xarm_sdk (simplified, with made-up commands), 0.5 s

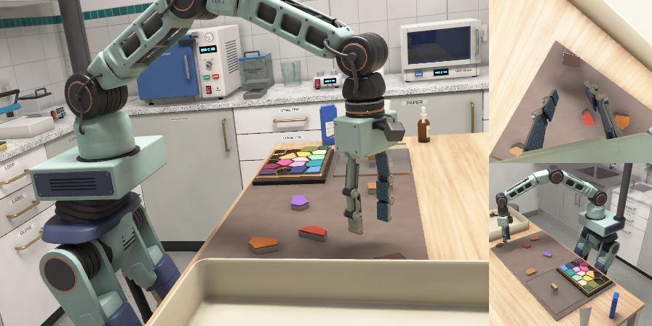R 638 -193 83, -1 0 -100, -64 -77 1, 61. Base. Camera 683 -1064 447, -28 92 -27, 96 25 -12
arm.set_servo_cartesian([638.2, -193.2, 82.5, 179.6, 0.2, -39.8])
arm.set_gripper_position(378)
base.move(0.0, 0.0, 0.0)

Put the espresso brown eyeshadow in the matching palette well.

arm.set_servo_cartesian([670.2, -244.3, 69.9, 179.7, -0.6, -50.0])
